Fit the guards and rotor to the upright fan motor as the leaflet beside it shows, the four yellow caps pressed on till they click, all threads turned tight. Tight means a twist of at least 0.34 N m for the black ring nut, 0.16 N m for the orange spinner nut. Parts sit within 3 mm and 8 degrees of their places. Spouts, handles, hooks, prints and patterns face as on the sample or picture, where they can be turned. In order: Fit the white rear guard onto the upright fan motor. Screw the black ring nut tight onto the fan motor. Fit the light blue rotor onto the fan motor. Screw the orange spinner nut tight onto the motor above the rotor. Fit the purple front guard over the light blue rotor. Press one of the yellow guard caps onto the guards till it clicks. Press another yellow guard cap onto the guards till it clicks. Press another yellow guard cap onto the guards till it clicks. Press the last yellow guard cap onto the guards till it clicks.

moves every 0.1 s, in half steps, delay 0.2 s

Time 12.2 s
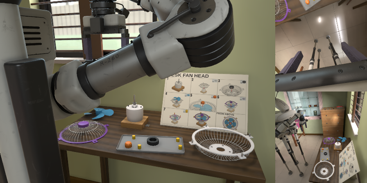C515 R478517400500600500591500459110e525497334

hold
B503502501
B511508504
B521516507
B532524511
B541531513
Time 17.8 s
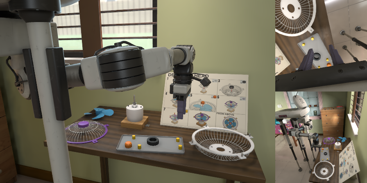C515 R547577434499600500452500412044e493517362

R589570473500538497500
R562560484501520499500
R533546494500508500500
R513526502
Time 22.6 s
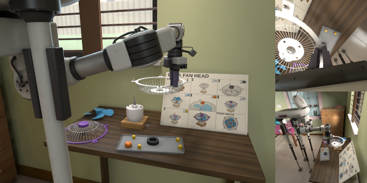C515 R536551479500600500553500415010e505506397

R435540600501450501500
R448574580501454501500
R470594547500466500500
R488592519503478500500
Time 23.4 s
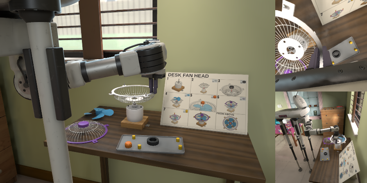C515 R520571505500600501587500451010e509517415

hold
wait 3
R501500499
hold
R501500499500500503500
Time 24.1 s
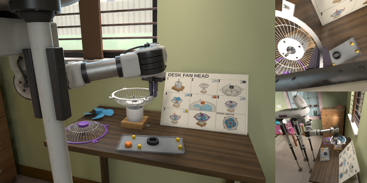C515 R520573505500600501587500451010e509518415

R500498500
hold
hold
R499504499
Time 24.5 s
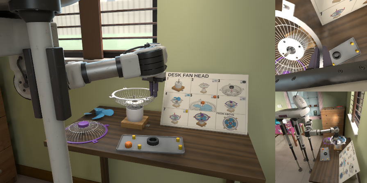C515 R520573505499600501587501451010e509518415

R499508499
R499512499
R499510501
R499510501
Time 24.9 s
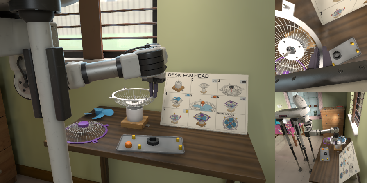C515 R520574504499600501587501451010e509519415

R499510501501502501500
R499510499
R499510499
R500510500
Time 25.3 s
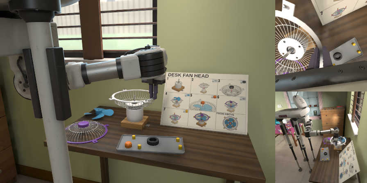C515 R520576504499600501587502450010e509520414

R500512500
R500510500
R500510500
R500510500
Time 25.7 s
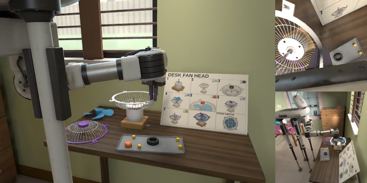C515 R520579504499600501587502450010e510521414

R500510500
hold
hold
hold
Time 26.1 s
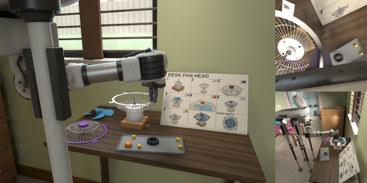C515 R520580504499600502587502450010e510522414

R500500500499500499540
R500500500499500499540
R500502500500500500540
R500502500500500500540
R500500500500500500540
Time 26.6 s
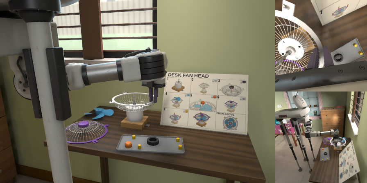C515 R520581504499600501587501450029e510522415

R500500500500500500531
R500500500
hold
R500490497
